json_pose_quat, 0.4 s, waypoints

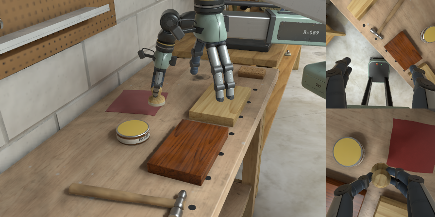R 651 -419 115, 22 -9 -97, -39 -92 0, 26, tips 0 -23 145, 12 20 146, -12 22 146. L 658 -6 314, 0 0 -100, 0 -100 0, 126, tips 0 75 145, 12 -74 147, -12 -74 147. Camera 969 612 615, -28 -84 -47, -94 34 -5
{"right": {"position": [0.651, -0.419, 0.115], "rotation": [0.024, 0.973, -0.198, 0.119], "gripper": 0.026, "thumb": [0.000, -0.023, 0.145], "index": [0.012, 0.020, 0.146], "middle": [-0.012, 0.022, 0.146]}, "left": {"position": [0.658, -0.006, 0.314], "rotation": [0.001, -1.000, 0.000, 0.000], "gripper": 0.126, "thumb": [0.000, 0.075, 0.145], "index": [0.012, -0.074, 0.147], "middle": [-0.012, -0.074, 0.147]}}

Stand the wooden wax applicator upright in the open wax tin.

{"right": {"position": [0.739, -0.357, 0.120], "rotation": [0.016, 0.984, -0.134, 0.119], "gripper": 0.011, "thumb": [0.000, -0.005, 0.138], "index": [0.012, 0.007, 0.141], "middle": [-0.012, 0.007, 0.141]}, "left": {"position": [0.659, -0.006, 0.314]}}
